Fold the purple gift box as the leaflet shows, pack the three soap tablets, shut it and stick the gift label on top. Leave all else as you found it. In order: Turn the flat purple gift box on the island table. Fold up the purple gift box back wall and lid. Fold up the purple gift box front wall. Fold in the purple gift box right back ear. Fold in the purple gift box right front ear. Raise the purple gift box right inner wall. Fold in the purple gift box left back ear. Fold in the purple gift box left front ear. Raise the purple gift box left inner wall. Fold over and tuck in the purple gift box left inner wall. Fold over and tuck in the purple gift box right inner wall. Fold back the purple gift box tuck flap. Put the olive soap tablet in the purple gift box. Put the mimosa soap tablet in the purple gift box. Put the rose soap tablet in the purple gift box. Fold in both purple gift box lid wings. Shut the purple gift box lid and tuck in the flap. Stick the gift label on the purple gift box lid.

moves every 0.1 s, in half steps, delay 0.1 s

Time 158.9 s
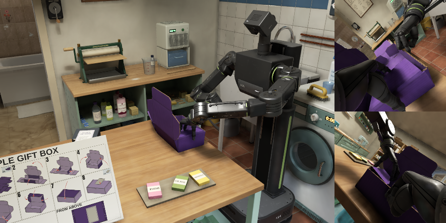C524 R533675595466583455438444445000t517537567i515539604m505537563r492534556l482532551e549671700 L522671569494599511549512413081t512509604i517414605m503402602r490415603l476417588e606620537

L512498494498496498500
L512498496
L512498496498498498500m500503500e504488496
R504500504500498500500 L512498496498498500500i500498499m500503501e508490494
R512496512500490500500 L514498497498498500500i500499500m501503501
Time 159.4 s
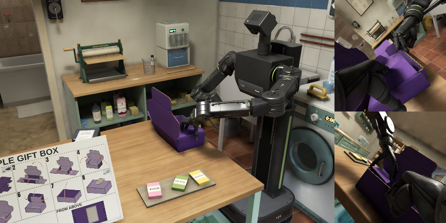C524 R534675595466583455438444445000t517537567i515539604m505537563r492534556l482532551e549671700 L524670568495599509551511414081t513511603i518410604m503409605r490410602l477415587e609619536

R515490523500484500500 L514496497498496500500i500501500
R513478529500484500500 L514496497498496498500
R505462532500486500500 L512496496
R493442534 L512498496
R481428537500494500500 L512498496498498498500
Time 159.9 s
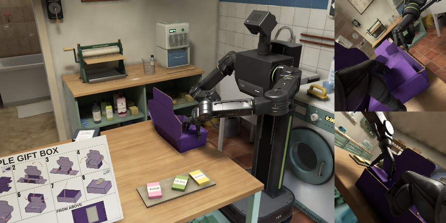C524 R535672598469583453443444440000t517537567i515539604m505537563r492534556l482532551e547668705 L526670567495600508553510415081t513511603i518411604m504410605r490410602l477415587e611618534

R467424539502490500500e458436542 L512496496
R450430542504478502500e454414562 L512496496498496500500m500503500
R426444543510458504500e451382586 L512498496
R408456545512444506500e456364596 L510500494
R400462544512438506500e463354585 L508500494500498498500m500501501
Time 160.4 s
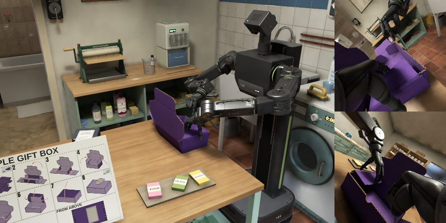C524 R528659606474584452451446432000t517537567i515539604m505537563r492534556l482532551e539655715 L528669566495600507554509416081t513511603i518411604m504411605r490410602l477414587e613617533

R402464542510440504500e468350563 L506500494498498498500
R405470532516442505500e467364527 L506500494
R409482521524444507500 L508500492498498500500
R418494507534444511500 L508500492
R430504497540440513500 L508500492500496500500
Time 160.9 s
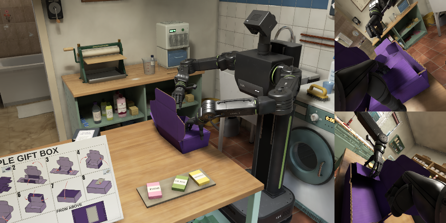C524 R510655613490589455485454412000t517537567i515539604m505537563r492534556l482532551e532629726 L529669565496600506555508417081t513511603i518411604m504410605r490410602l477414587e614616532

R438510492544436514500 L508500494
R442514490546436514500 L508500494498496498500
R446516490546438514500
R448516490545440516500e475468371 Lm499503500
R460512493538452513500e484468391
